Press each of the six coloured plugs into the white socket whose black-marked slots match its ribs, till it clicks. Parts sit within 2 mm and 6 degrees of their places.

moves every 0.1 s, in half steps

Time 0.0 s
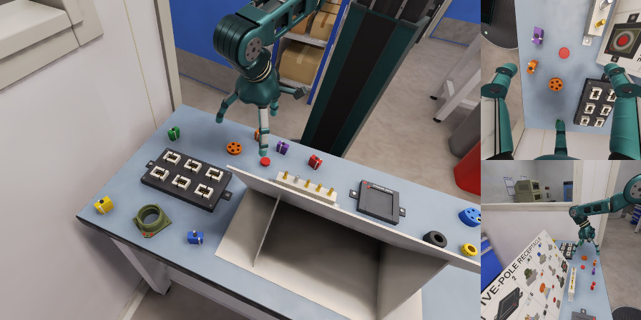C550 R515607365500600500430500429148t500416653i573542653m427542653e546524396

hold
R496500500498500501500t500506500i495497500m505497500
R488502499496500504500t500512500i490494500m510494500
R473504500490496507500t500511500i490494500m510494500
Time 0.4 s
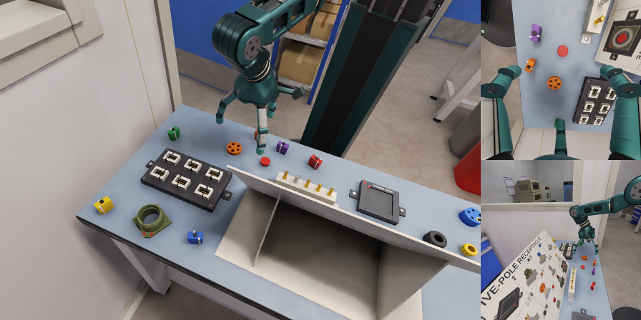C550 R514607365498600498430497429134t500425653i565538653m435538653e546525397

R454506503481490512500t500509500i491495500m509495500
R429504514472476516500t500506500i491495500m509495500
R409500528465462520500t500505500i491495500m509495500
R396496544465452524500t500505500i491495500m509495500
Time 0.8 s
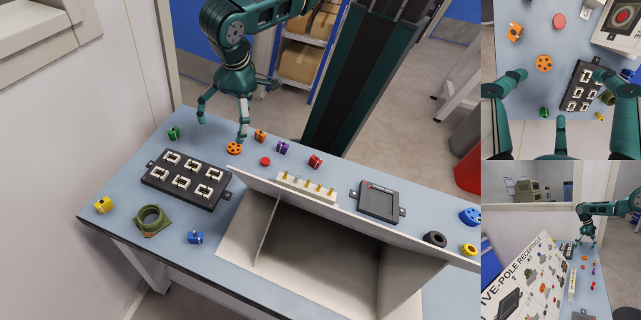C550 R498607368489597476447474419112t500433653i555531653m446531653e546532405

R398498556472448530500t500507500i491495500m509495500
R411502559482444531500t500508500i491495500m509495500
R429504554489442532500t500508500i490494500m510494500
R449504541494450528500t500508500i490494500m510494500
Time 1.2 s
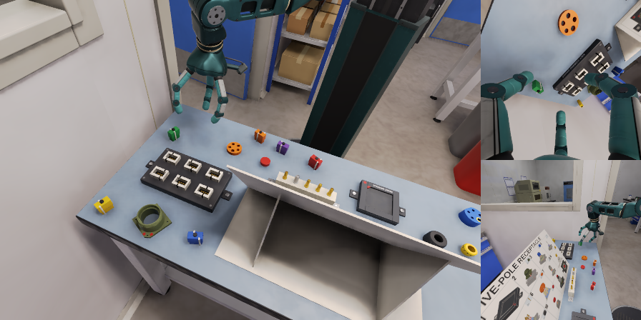C550 R481608379483590459489457410089t500442653i544525653m456525653e546539417

R469502527499464521500t500508500i490494500m510494500
R484500513502480513500t500508500i490494500m510494500
Rt500509500i489494500m511494500
Rt500512500i495497500m505497500
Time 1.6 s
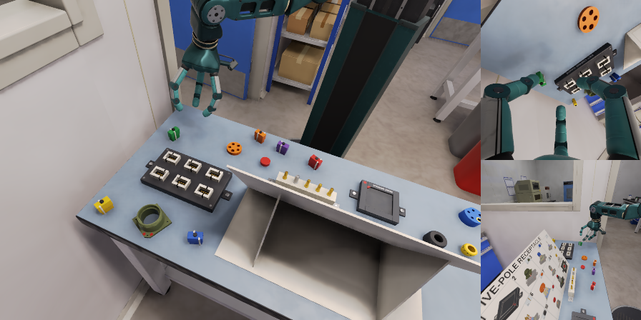C550 R478608382482589457503457410063t500453653i532518653m468518653e547541421

Rt500512500i495497500m505497500
Rt500512500
Rt500506498i489494497m511494497 B500500496
Rt500502500i499499500m501499500 B500500483
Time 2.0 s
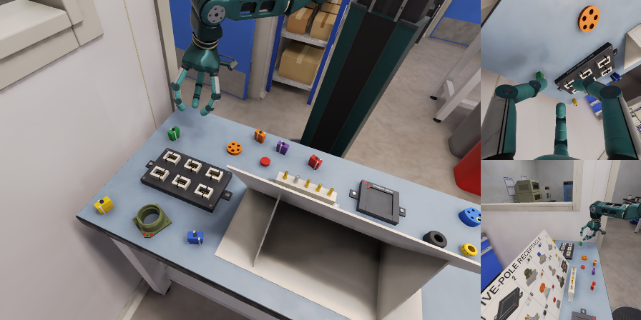C550 R477608383482589457502457410044t500466652i525514652m475514652e547541421

Rt500502500 B500500464
R499500503i504502501m496502501 B500500448
R497500504 B500500443
B500500449
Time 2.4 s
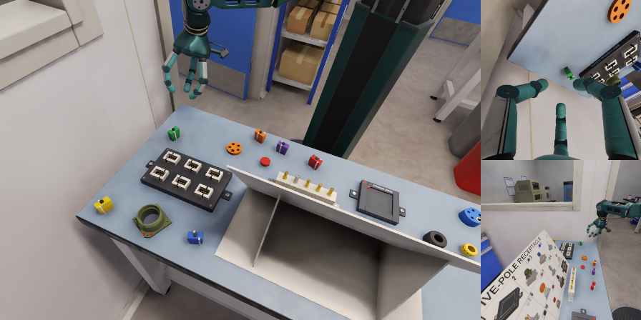C550 R468608402476589460490457410048t500467653i528516653m472516653e542541429

B500500464
B501500485
R502500495 B507500505
R502500495 B518500523
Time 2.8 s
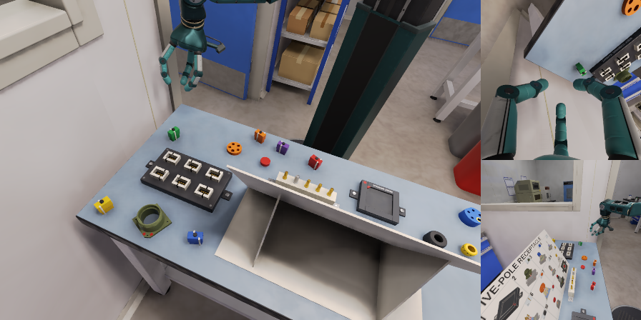C550 R465607406474588461487457411048t500467653i528516653m472516653e540541433

R499502494 B532501538
B544502551
R494506492 B553503561
R496504493 B561504568
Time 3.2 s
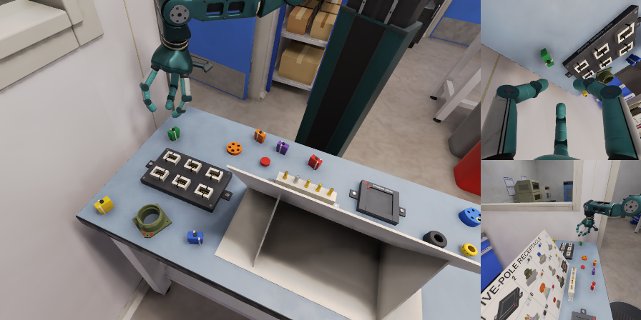C550 R460607379480588458498457410048t500467653i528516653m472516653e532541414

B566504574
R503500496 B568505576
B568505577
B565505573
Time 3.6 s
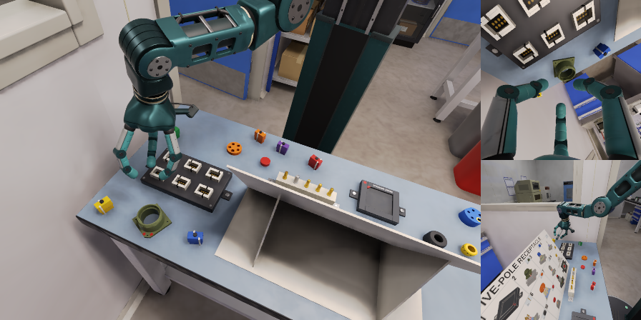C550 R461608324491589455520457412048t500467653i528516653m472516653e523541379

B560504566
B552503557
B542502546
B530501534
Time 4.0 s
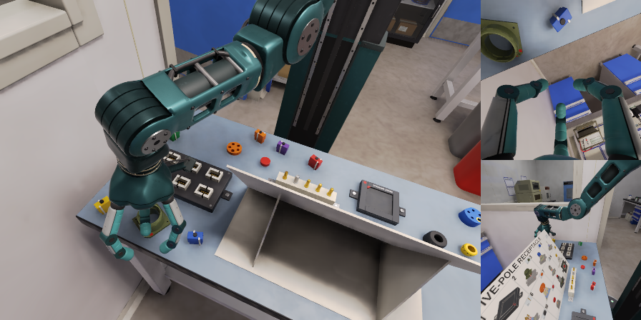C550 R469608289498589454533457416048t500467653i528516653m472516653e521541352

R502494508498500501500 B517501519
hold
R498496510
hold
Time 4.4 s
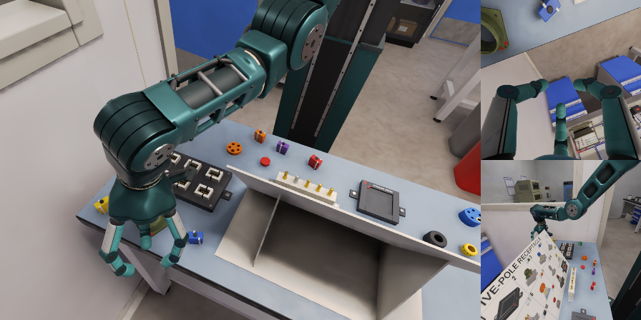C550 R470607286498588453535457417048t500468653i528516653m472516653e521541347

hold
hold
hold
hold
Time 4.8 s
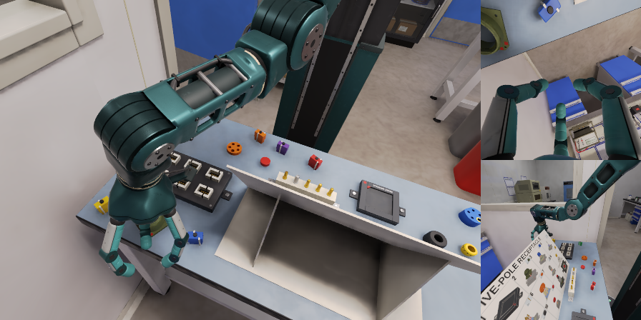C550 R470608285498588453535457417048t500468653i528516653m472516653e521541347

hold
hold
R490500507500490504500
R477500516498478510500
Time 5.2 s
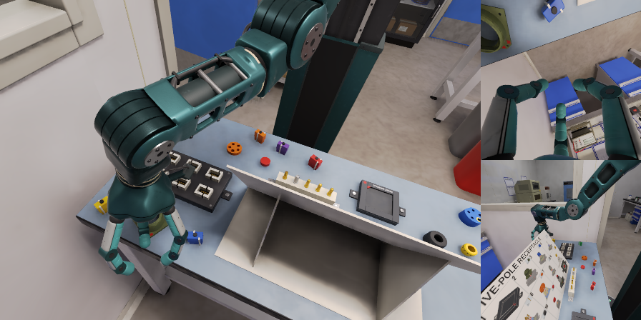C550 R469608286499588453540458419048t500468653i528516653m472516653e521542347

R453500535501460520500
R432498557506448529500
R415492575512444537500
R410490588517448538500
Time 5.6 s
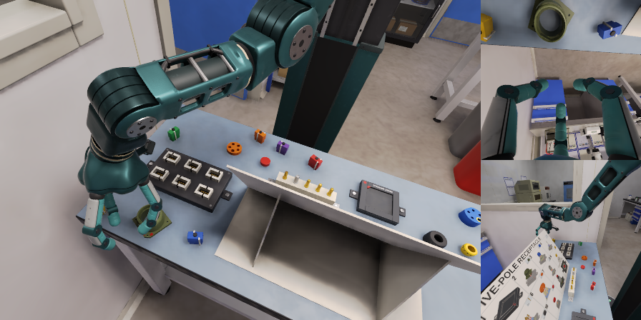C550 R454607299497590457573473437048t500468653i528516653m472516653e519545354

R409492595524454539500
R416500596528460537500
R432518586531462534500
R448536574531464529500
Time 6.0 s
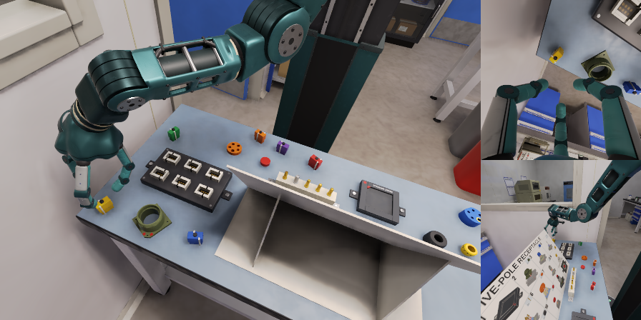C550 R438609318484595473591504460048t500468653i528516653m472516653e518547362

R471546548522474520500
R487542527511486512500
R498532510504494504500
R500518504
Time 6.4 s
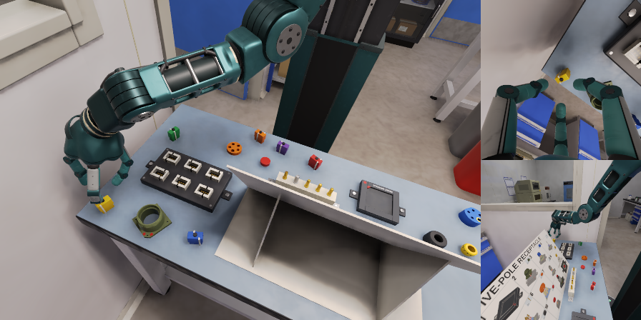C550 R435616323480596479594513470048t500468653i528516653m472516653e518548364

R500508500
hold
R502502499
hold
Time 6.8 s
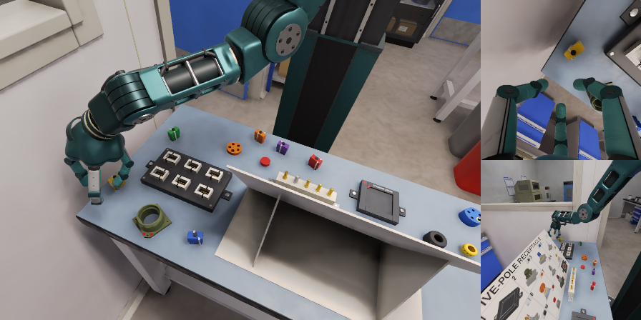C550 R435617323480596479594513470048t500468653i528516653m472516653e518548364

hold
R500500500
R501496502
R502484504499500503500
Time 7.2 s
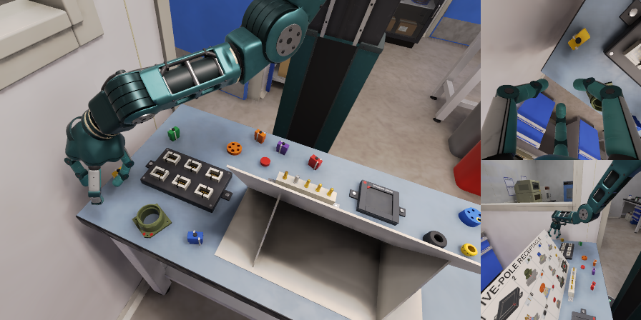C550 R435616323480596479594513470048t500468653i528516653m472516653e518548364

R507472510501498502500
R513464521503498501500
R514470536508496503500
R512496550515496508500
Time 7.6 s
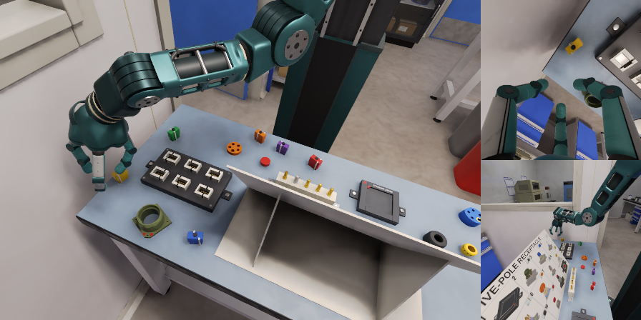C550 R438610329478596482595517472048t500468653i528516653m472516653e523552367

R505522554519494511500
R498538539512494510500
R490540521503494505500
R491530509
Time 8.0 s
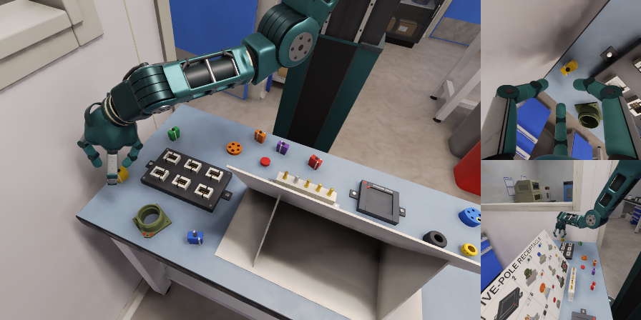C550 R437617336474596488595523477048t500468653i528516653m472516653e526554370

R493516504
hold
R500502500
R500500500
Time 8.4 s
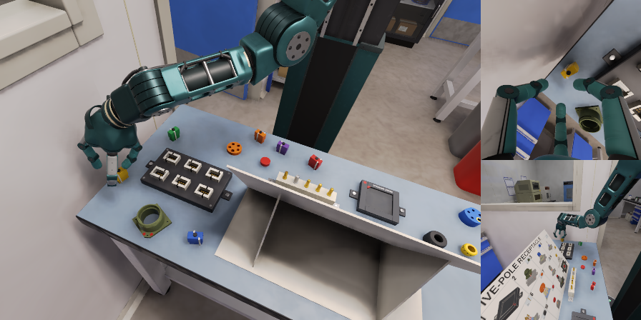C550 R436619336473596488595523477048t500468653i528516653m472516653e525553370

hold
hold
R503490501498500501500
R507478505497498504500
R519458515494498505500
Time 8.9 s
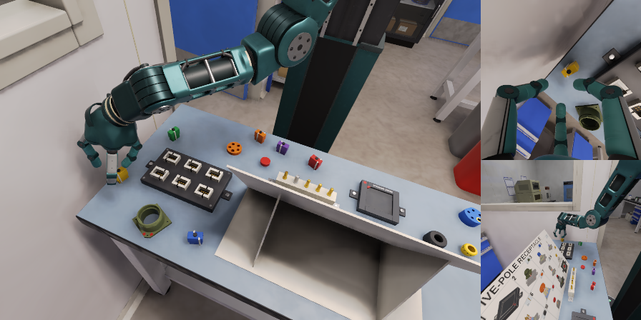C550 R437617337472595487594524478048t500468653i528516653m472516653e527554371

R531444529494498505500
R547446557496498502500
R557460581500498496500
R564480600506496490500
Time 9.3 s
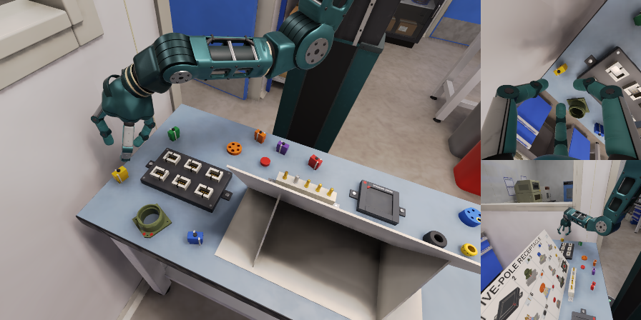C550 R445607347471594483594525478048t500468653i528516653m472516653e539559380

R562496610512496485500
R561514615520498481500
R554528612522498478500
R546544600520496477500
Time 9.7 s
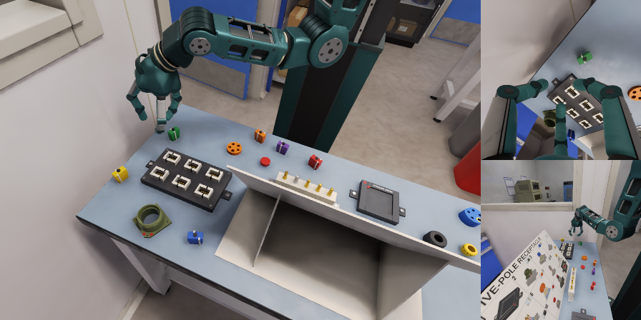C550 R458609370483598494597515483048t500468653i528516653m472516653e549561386

R533554582515496477500
R521554554510496479500
R510542529503496485500
R504528512500498491500
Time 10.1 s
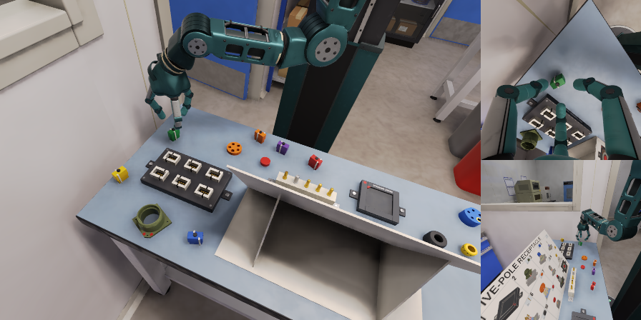C550 R464619383498600500599502486048t500468653i528516653m472516653e548561387

R503516505499500494500
R501508502501500497500
hold
R500502500
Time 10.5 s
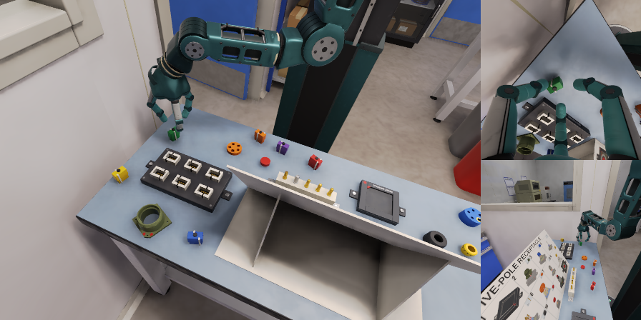C550 R464621383500600500599500487048t500468653i528516653m472516653e547561387

hold
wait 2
R499510498t500506500i495497500m505497500
R497520499t500511500i490494500m510494500
R496530497500502500500t500512500i489494500m511494500
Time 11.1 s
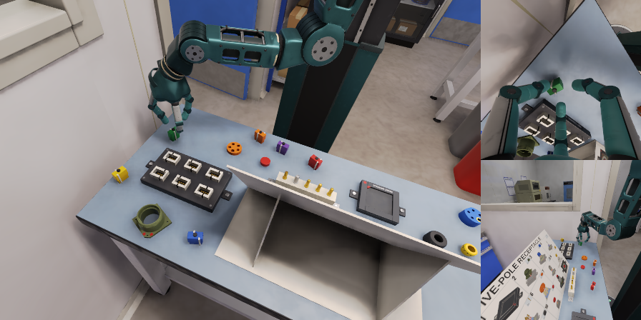C550 R464623383500600500599500487043t500471653i526515653m474515653e547561387

R497532499t500512500i489494500m511494500
R499526498t500503499i496498498m504498498
R500516500t500509496i489494494m511494494
R500508500t500514493i483490490m517490490
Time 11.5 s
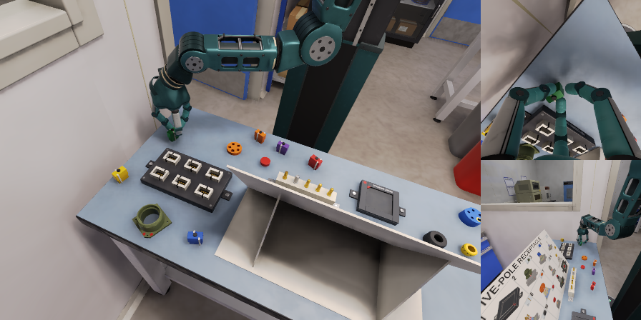C550 R463628383500600500599500486017t500482652i514508651m485508651e546561387

Rt500516493i482490490m518489490
Ri488493493
R500502500t500516492i487492492m520488489
R500504500m520488488
Ri486492491m520488488
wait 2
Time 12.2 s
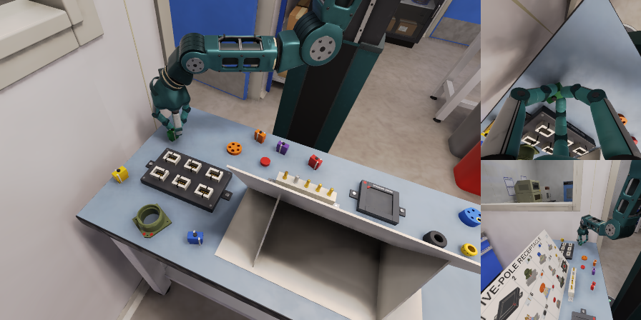C550 R463629383500600500599500486010t500484651i507504648m487508651e546561387

R500494500495510498500
R498480496487524497500
R497458490473548496500t500514493i489493493m516489490
R499442480460568496500t500511495i493495496m513491493
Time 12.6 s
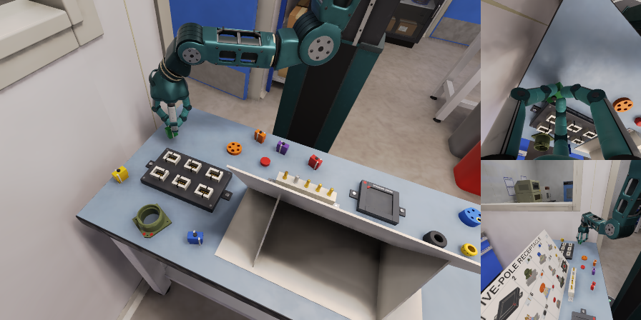C550 R463625382501600490595496469010t500484651i507504648m487508651e545561387

R501438470450580494500t500512494i492495494m514490492
R502446461445584492500t500514493i489493492m516489490
R502458452442584491500t500516492i487492491m518487489
R502470447439584490500t500517491i486491490m519487487
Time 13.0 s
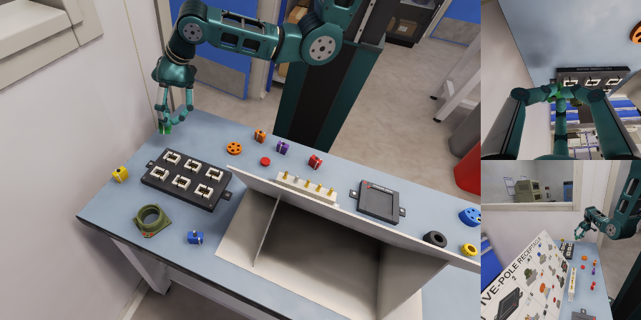C550 R463612372486587452557468425010t500484651i507504648m487508651e547561388

R501480445440584488500t500514493i489493493m516488490
R501484444440582483500t500511495i493495496m512490493
R503490440443580480500i493495495m512490493
R506492441444580477500i492495495m512490493
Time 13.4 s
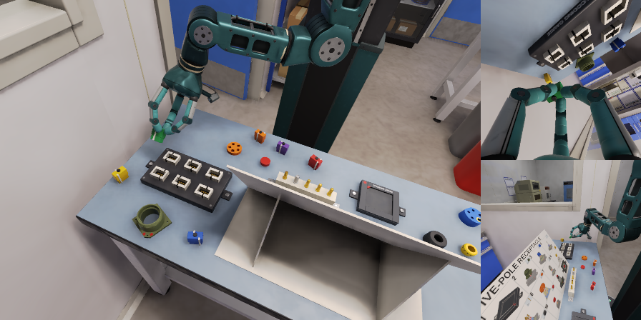C550 R463609359461566436506432427010t500484652i507504648m487508652e552562388

R509496442447580471500i492494495m512489493
R510498444450578467500i492494495m512489493
R511500447455576464500t500514493i490493493m514488491
R515500450456574462500t500515492i488492491m516487489
